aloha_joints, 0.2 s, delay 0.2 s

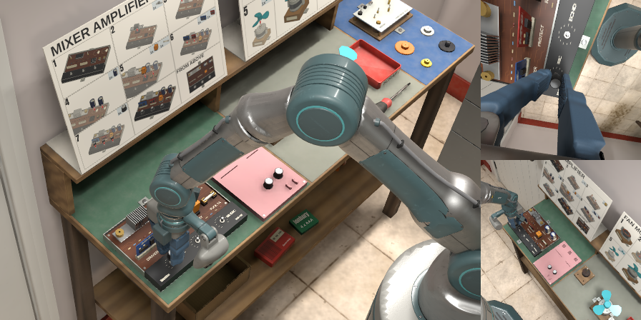R joints -24 46 102 0 34 -63, 532 224 48, -3 -1 -100, -100 6 3, 18. Torso joints 249. Base. Camera -42 876 1429, 36 -52 -77, -76 -64 8
[-0.418, 0.804, 1.777, 0.004, 0.585, -1.094, 0.20, 0.249, 0.000, 0.000, 0.000]

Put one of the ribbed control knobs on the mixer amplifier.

[-0.418, 0.807, 1.776, 0.012, 0.579, -1.101, 0.00, 0.249, 0.000, 0.000, 0.000]
